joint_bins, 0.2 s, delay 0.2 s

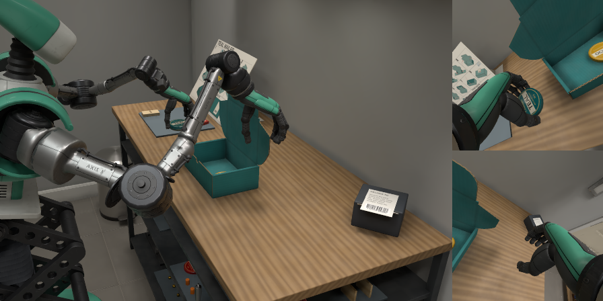R joints 76 46 -29 98 46 -102 33, 605 -300 1015, 0 0 -100, 98 -18 0, 52, tips 15 13 124, 21 80 125, 4 80 125, -13 81 122, -28 83 109. L joints 67 44 -46 118 43 -95 51, 548 151 898, 0 0 -100, -100 0 0, 66, tips 15 -2 125, 21 -83 125, 4 -84 125, -13 -78 121, -28 -81 109. Torso joints 163. Base. Camera 92 -1202 1452, 38 82 -42, 91 -41 1

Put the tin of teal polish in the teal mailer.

128 128 128 128 128 128 128 139 128 128 128 128 128 128 128 128 128 128 128 128 128 128 128 141 95 115 94 116 130 130 138 128 128 128 128 128 128 128 128 128 128 128 128 128 128 128 128 128 128 128
